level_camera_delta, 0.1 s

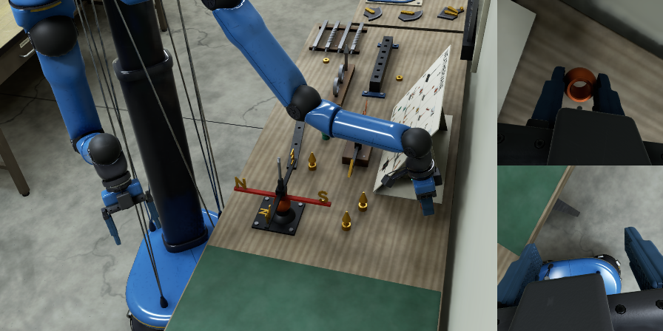R -373 1050 969, 21 91 -37, -92 5 -39, 94. L 372 1145 1086, 22 98 -1, -3 0 -100, 34. Base. Camera 1214, -6 66 75, 100 9 0

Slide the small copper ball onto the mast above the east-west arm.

R500500500 L478464469501515501466
